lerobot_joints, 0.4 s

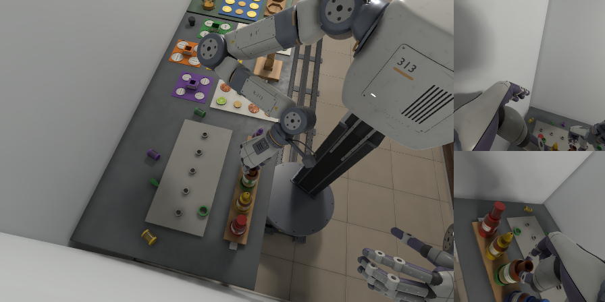R joints 38 50 -76 141 13 -108 101, 365 -188 154, -1 -1 -100, 91 -42 0, 9, tips 16 29 124, 16 60 125, 7 45 63, -11 43 56, -22 42 51. L joints 15 24 8 131 85 -75 24, 425 113 413, -9 -85 -52, -85 34 -41, 96, tips 15 11 123, 21 -104 125, 4 -104 125, -13 -105 122, -28 -103 103. Torso joints 852. Base. Camera 662 -72 860, -37 -27 -89, -67 74 5
{"right_j1.pos": 38.4, "right_j2.pos": 49.8, "right_j3.pos": -75.8, "right_j4.pos": 141.2, "right_j5.pos": 12.9, "right_j6.pos": -107.9, "right_j7.pos": 101.2, "right_grip.pos": 9, "right_thumb_x.pos": 15.6, "right_thumb_y.pos": 29.1, "right_thumb_z.pos": 124.3, "right_index_x.pos": 16.1, "right_index_y.pos": 60.1, "right_index_z.pos": 125.2, "right_middle_x.pos": 6.6, "right_middle_y.pos": 45.1, "right_middle_z.pos": 62.8, "right_ring_x.pos": -10.6, "right_ring_y.pos": 43.0, "right_ring_z.pos": 55.6, "right_little_x.pos": -22.1, "right_little_y.pos": 41.8, "right_little_z.pos": 51.2, "left_j1.pos": 14.7, "left_j2.pos": 24.3, "left_j3.pos": 8.2, "left_j4.pos": 131.4, "left_j5.pos": 85.4, "left_j6.pos": -74.7, "left_j7.pos": 23.7, "left_grip.pos": 100, "left_thumb_x.pos": 15.1, "left_thumb_y.pos": 10.9, "left_thumb_z.pos": 123.4, "left_index_x.pos": 21.1, "left_index_y.pos": -103.7, "left_index_z.pos": 124.9, "left_middle_x.pos": 4.0, "left_middle_y.pos": -104.4, "left_middle_z.pos": 125.3, "left_ring_x.pos": -12.5, "left_ring_y.pos": -104.9, "left_ring_z.pos": 121.6, "left_little_x.pos": -28.2, "left_little_y.pos": -103.2, "left_little_z.pos": 102.9, "t1.pos": 852.3, "forward.pos": 0.0, "left.pos": 0.0, "turn_left.pos": 0.0}

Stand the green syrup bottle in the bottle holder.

{"right_j1.pos": 37.5, "right_j2.pos": 49.5, "right_j3.pos": -77.0, "right_j4.pos": 140.0, "right_j5.pos": 10.5, "right_j6.pos": -107.0, "right_j7.pos": 101.4, "right_grip.pos": 0, "right_thumb_x.pos": 16.6, "right_thumb_y.pos": 42.0, "right_thumb_z.pos": 120.6, "right_index_x.pos": 17.7, "right_index_y.pos": 48.2, "right_index_z.pos": 121.2, "right_middle_x.pos": 6.5, "right_middle_y.pos": 44.5, "right_middle_z.pos": 63.5, "right_ring_x.pos": -10.8, "right_ring_y.pos": 43.3, "right_ring_z.pos": 55.2, "right_little_x.pos": -21.5, "right_little_y.pos": 41.3, "right_little_z.pos": 51.6, "left_j1.pos": 14.7, "left_j2.pos": 24.3, "left_j3.pos": 8.2, "left_j4.pos": 131.4, "left_j5.pos": 85.4, "left_j6.pos": -74.7, "left_j7.pos": 23.7, "left_grip.pos": 100, "left_thumb_x.pos": 15.1, "left_thumb_y.pos": 11.3, "left_thumb_z.pos": 123.5, "left_index_x.pos": 21.1, "left_index_y.pos": -103.4, "left_index_z.pos": 124.5, "left_middle_x.pos": 3.9, "left_middle_y.pos": -104.6, "left_middle_z.pos": 125.3, "left_ring_x.pos": -12.6, "left_ring_y.pos": -104.9, "left_ring_z.pos": 121.5, "left_little_x.pos": -28.2, "left_little_y.pos": -103.3, "left_little_z.pos": 103.2, "t1.pos": 852.4, "forward.pos": 0.0, "left.pos": 0.0, "turn_left.pos": 0.0}
